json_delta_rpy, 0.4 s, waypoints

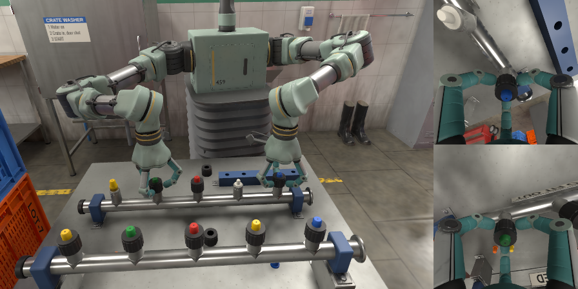R 481 -305 90, 0 0 -100, 81 59 0, 38, tips 0 -28 131, 23 12 131, -23 12 132. L 531 21 90, 0 0 -100, -98 22 0, 37, tips 0 28 131, 23 -12 131, -23 -12 131. Base. Camera 1083 -261 549, -86 17 -49, 21 98 -1

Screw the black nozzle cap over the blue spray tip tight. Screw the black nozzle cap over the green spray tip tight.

{"right": {"position": {"x": -0.7, "y": -0.2, "z": 0.8}, "rotation": {"roll": 0.1, "pitch": 0.0, "yaw": 52.3}, "grip": 0.29, "thumb": {"thumb_x": 0.0, "thumb_y": 0.0, "thumb_z": 1.0}, "index": {"index_x": 1.6, "index_y": 0.8, "index_z": 0.5}, "middle": {"middle_x": -1.0, "middle_y": 2.1, "middle_z": 1.0}}, "left": {"position": {"x": -0.2, "y": -0.5, "z": 0.5}, "rotation": {"roll": -0.2, "pitch": -0.3, "yaw": 52.3}, "grip": 0.29, "thumb": {"thumb_x": 0.0, "thumb_y": 0.8, "thumb_z": 1.0}, "index": {"index_x": 2.3, "index_y": -2.1, "index_z": 1.0}, "middle": {"middle_x": -1.1, "middle_y": -2.1, "middle_z": 1.0}}, "base": {"forward": 0.1, "left": 0.0, "turn_left": 0.0}}
